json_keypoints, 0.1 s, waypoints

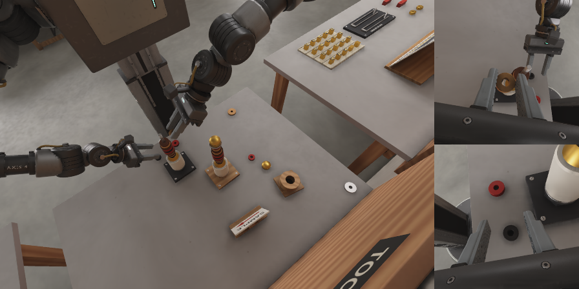R 263 -166 61, -1 71 -71, 100 1 0, 47. L 405 -74 284, -11 -70 -71, -99 16 0, 26. Base. Camera 788 -123 756, -48 22 -85, 57 81 -11
{"right": {"points": [264.1, -250.5, 146.0, 229.3, -166.3, 61.0, 296.6, -165.3, 60.9]}, "left": {"points": [418.5, 9.0, 368.9, 382.6, -70.6, 283.6, 427.7, -78.1, 283.7]}, "base": [0.0, 0.0, 0.000]}

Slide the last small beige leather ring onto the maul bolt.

{"right": {"points": [264.3, -251.1, 145.5, 229.7, -166.1, 61.1, 297.1, -165.5, 61.0]}, "left": {"points": [397.3, 3.2, 361.7, 369.1, -77.5, 276.9, 388.6, -81.9, 277.0]}, "base": [0.0, 0.0, -0.001]}
